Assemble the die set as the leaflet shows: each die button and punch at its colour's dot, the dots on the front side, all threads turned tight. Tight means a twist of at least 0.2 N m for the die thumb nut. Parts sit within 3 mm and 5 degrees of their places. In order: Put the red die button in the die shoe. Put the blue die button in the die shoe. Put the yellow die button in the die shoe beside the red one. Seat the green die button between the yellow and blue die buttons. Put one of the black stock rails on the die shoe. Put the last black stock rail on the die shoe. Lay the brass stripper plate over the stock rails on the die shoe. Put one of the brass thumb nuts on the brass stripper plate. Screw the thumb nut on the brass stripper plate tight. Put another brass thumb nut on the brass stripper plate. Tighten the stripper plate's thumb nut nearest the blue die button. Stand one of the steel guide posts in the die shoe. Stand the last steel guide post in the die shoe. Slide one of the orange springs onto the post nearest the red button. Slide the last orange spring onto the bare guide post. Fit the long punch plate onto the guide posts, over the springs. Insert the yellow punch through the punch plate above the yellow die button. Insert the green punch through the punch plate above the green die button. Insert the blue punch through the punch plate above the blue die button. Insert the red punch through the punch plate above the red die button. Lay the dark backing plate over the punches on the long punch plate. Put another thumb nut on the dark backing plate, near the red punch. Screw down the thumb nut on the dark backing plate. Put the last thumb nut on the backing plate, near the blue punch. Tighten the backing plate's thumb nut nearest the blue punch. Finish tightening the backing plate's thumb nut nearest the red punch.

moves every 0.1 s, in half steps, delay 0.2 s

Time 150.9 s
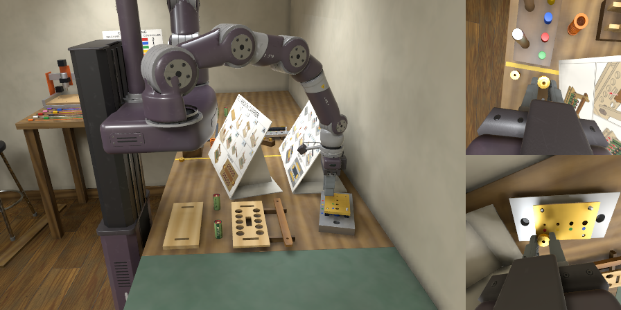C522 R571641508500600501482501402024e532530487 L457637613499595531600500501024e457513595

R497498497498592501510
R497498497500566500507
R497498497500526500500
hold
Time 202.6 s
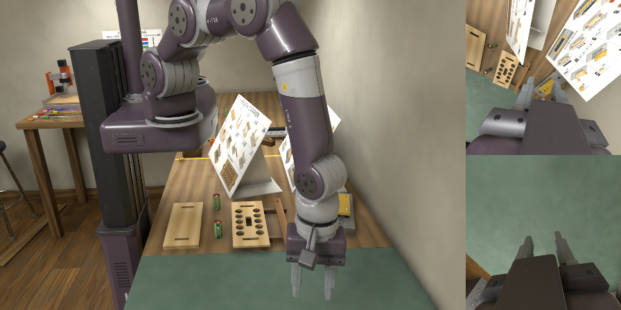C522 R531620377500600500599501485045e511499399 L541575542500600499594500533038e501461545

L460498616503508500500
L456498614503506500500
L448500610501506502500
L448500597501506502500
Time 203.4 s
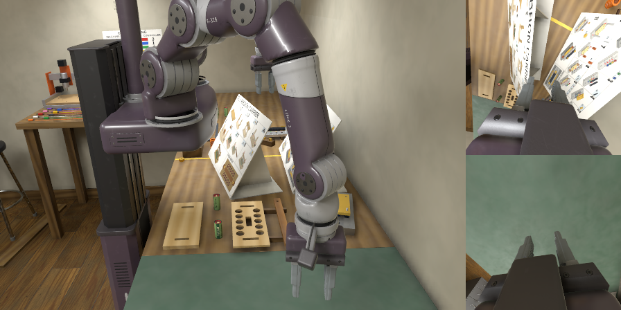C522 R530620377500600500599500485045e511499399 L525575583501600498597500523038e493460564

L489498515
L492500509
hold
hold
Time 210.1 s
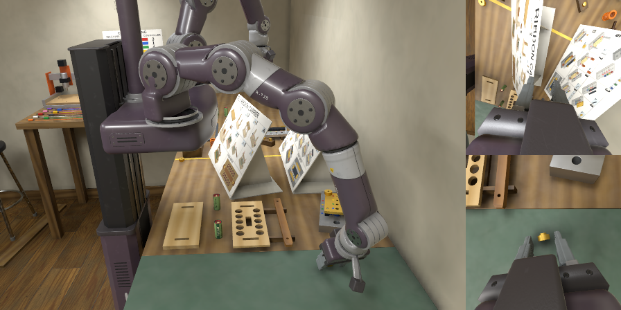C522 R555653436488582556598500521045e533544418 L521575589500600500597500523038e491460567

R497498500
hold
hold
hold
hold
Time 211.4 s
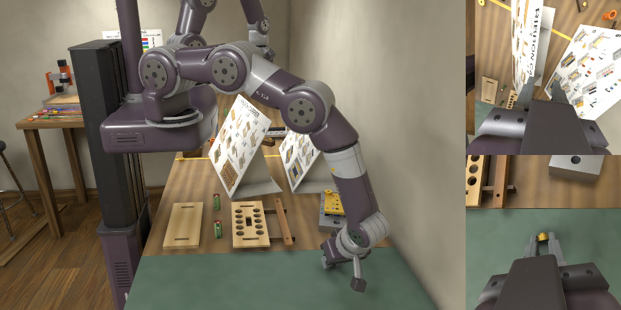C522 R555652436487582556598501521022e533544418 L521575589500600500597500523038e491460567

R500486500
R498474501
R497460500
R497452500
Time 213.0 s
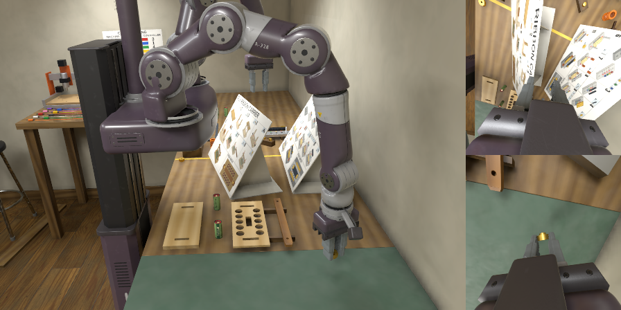C522 R557644433509599507591490540022e533519434 L521575589500600500597500523038e491460567

R501498494469490484500
R503498495468492483500
R502498493468492483500
R501496494468490483500
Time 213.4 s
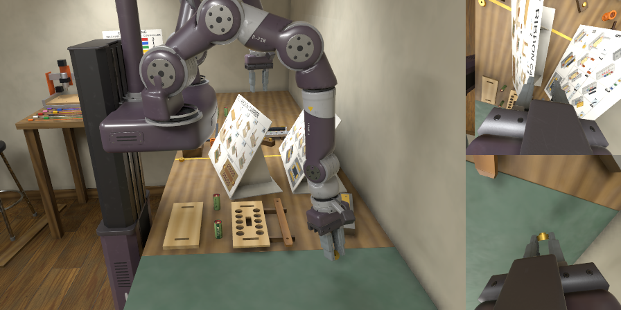C522 R557643432521596484587489549022e533519443 L521575589500600500597500523038e491460567

R501496494468490483500
R499496493468490483500
R501496494468490483500
R503496495468492483500
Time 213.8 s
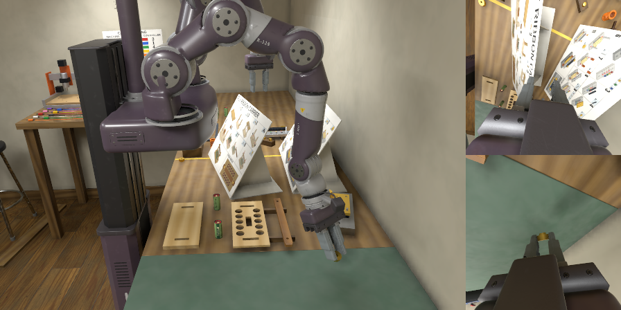C522 R558643431535587465581491558022e533523452 L521575589500600500597500523038e491460567

R502498493466492484500
R501496494466490484500
R500496497468490483500
R500498497470490483500
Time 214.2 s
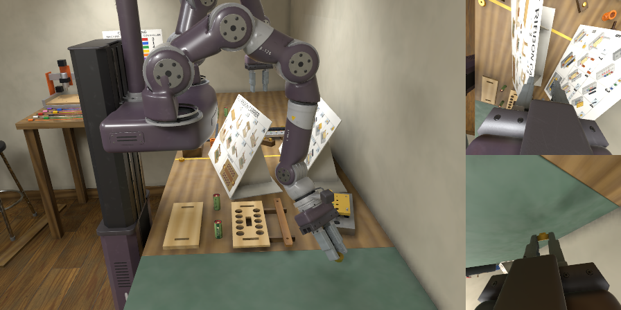C522 R559642430547571448576496565022e532532460 L521575589500600500597500523038e491460567

R499514498479494487500
R497530500489498493500
R497532500
R496524498
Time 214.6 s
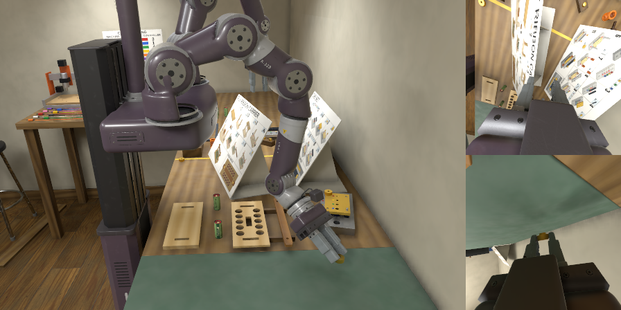C522 R559644430556558440573500568022e531540465 L521575589500600500597500523038e491460567

R497516500
R499508498
R499502498
hold
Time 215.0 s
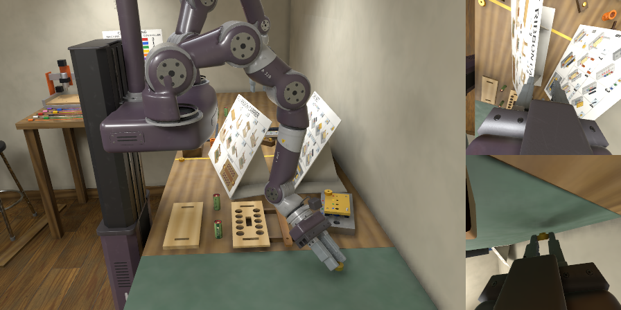C522 R559649429556557440573500568022e530547466 L521575589500600500597500523038e491460567

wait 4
R497500500
R497502500
R499502498
R499502498
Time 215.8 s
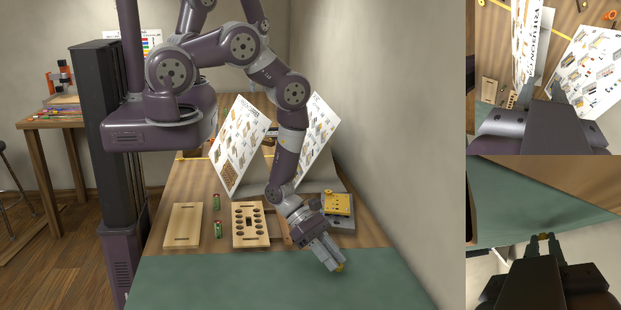C522 R559649430556557440573500568022e530547466 L521575589500600500597500523038e491460567

R499502498
R499502498
R497502500
R497502500
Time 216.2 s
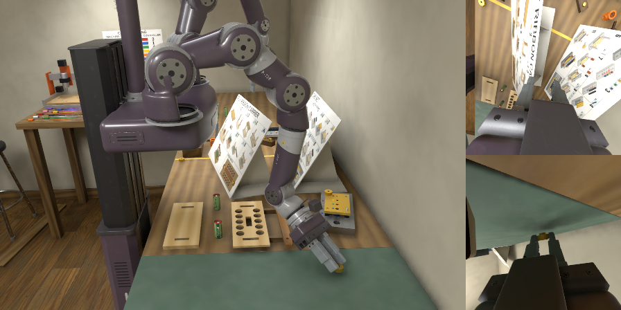C522 R559650429556558440573500568022e530548465 L521575589500600500597500523038e491460567

R499502498
R499502498
R499502498
R497502500
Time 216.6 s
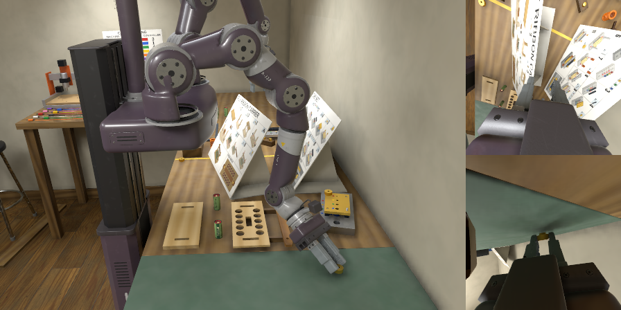C522 R559651430556557440573500568022e530549466 L521575589500600500597500523038e491460567

R497502500
R497502500
R499502498
R499502498
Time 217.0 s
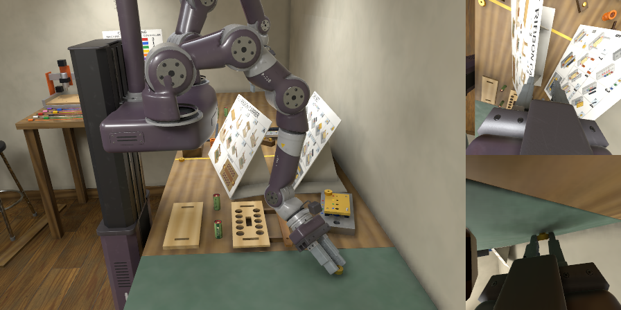C522 R559651430556557440573500568022e529549466 L521575589500600500597500523038e491460567

R499502498
R499502498
R499498498
hold
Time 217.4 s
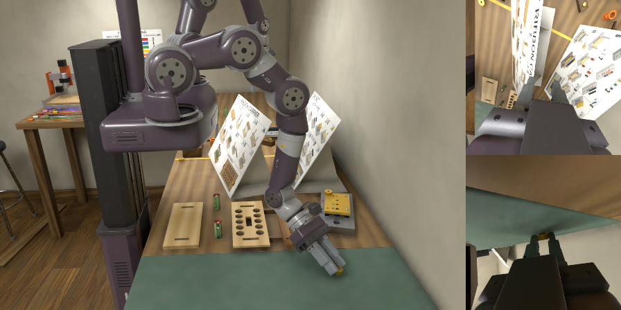C522 R559652430556557440573500568022e529550466 L521575589500600500597500523038e491460567

hold
hold
hold
hold
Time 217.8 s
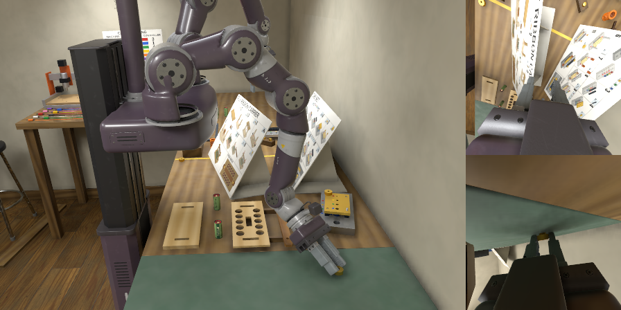C522 R559652430556558440573500568022e529550465 L521575589500600500597500523038e491460567

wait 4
R497500500500500500517
hold
hold
R499498498
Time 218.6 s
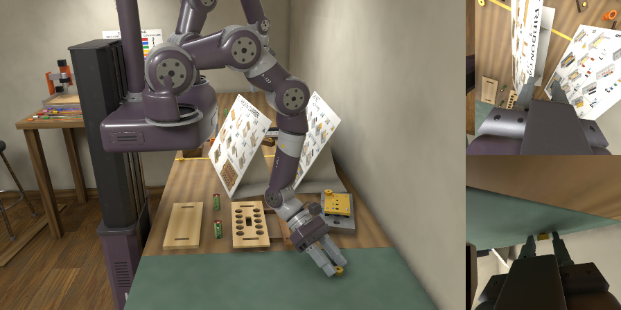C522 R559652430556558440573500568039e529550466 L521575589500600500597500523038e491460567

R499494498
R499476498
R497458497502500499504
R499456498507502499500
R499466498513504500500
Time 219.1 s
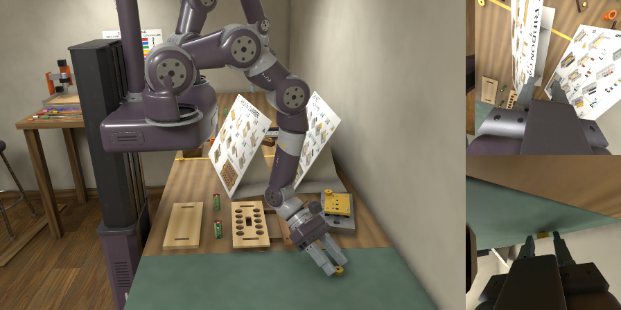C522 R559649430556558440573500569039e530545465 L521575589500600500597500523038e491460567

R499476498524508498500
R502484499534510498504
R502490499541514500500
R502494499543516501500
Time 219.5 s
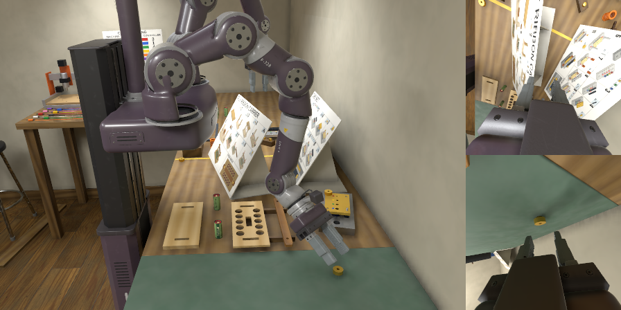C522 R559642430554565447575490565047e531534461 L521575589500600500597500523038e491460567

R500496500542516504500
R500498500542516504500
R500500500539518507500
R498500501539520509500
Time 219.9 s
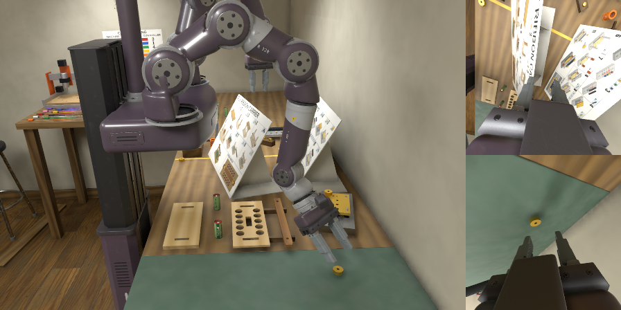C522 R560641430548579463582474550047e532525451 L521575589500600500597500523038e491460567

R498502501537522514500
R500504500536522515500
R500504500532524517500
R499504498531526521500
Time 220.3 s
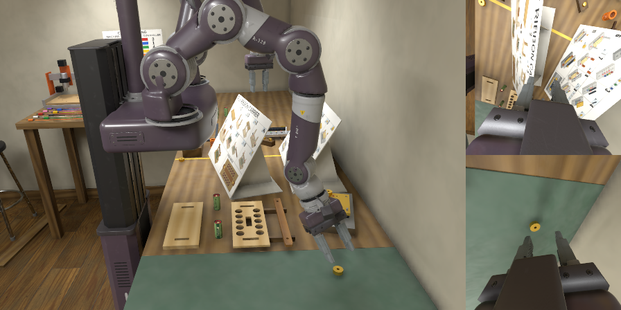C522 R560642430537591480591469529047e531520442 L521575589500600500597500523038e491460567

R499506498528526524500
R497508497523526525500
R499510498516524523500e533506480 Le500500500
R497510500511520520500e550504485 Le498500501
